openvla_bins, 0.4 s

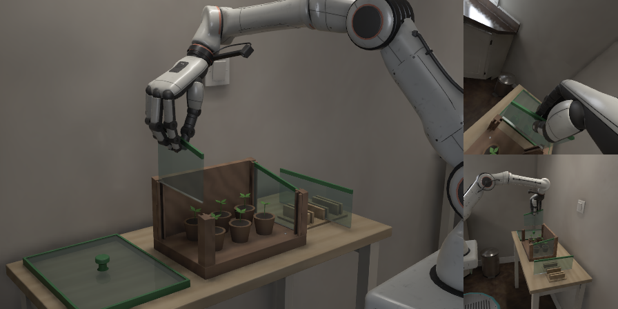R -118 -28 1273, -2 98 21, -72 14 -68, 1, tips 21 55 176, 29 78 179, 7 77 178, -18 74 173, -39 74 155. Base. Camera 575, 0 -97 -24

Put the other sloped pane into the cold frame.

127 135 131 124 128 127 0 128 128 128 128 128 128 128 128 128 128 127 127 128 128 128 128 128 128
